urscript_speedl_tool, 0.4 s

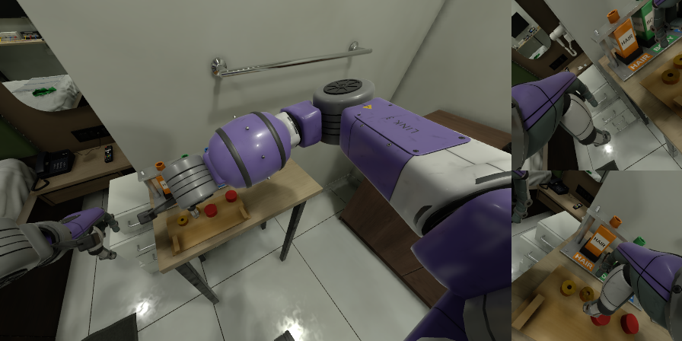R -179 399 268, -2 100 3, -55 -3 83, 34, tips 15 13 124, 15 80 125, 6 44 74, -10 41 66. L -336 399 169, 0 100 0, 40 0 -92, 33, tips 15 -13 124, 15 -80 126, 6 -44 74, -10 -40 66. Base. Head -29 45. Camera 450, 0 70 71, 100 0 0

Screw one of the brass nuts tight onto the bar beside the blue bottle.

speedl(in_tool([-0.001, 0.003, 0.040, 0.00, 0.00, 0.00]), a=5) # right
rq_move(186) # right
set_thumb([0.000, 0.014, 0.000]) # right
set_index([0.000, -0.013, 0.000]) # right
set_middle([0.000, 0.000, 0.000]) # right
set_ring([0.000, 0.000, 0.000]) # right
speedl(in_tool([0.000, 0.001, 0.001, 0.00, 0.00, 0.00]), a=5) # left
rq_move(166) # left
set_thumb([0.000, 0.000, 0.000]) # left
set_index([0.000, 0.000, 0.000]) # left
set_middle([0.000, 0.000, 0.000]) # left
set_ring([0.000, 0.000, 0.000]) # left
set_base([0.000, 0.000, 0.000])
set_head([0.00, 0.00])
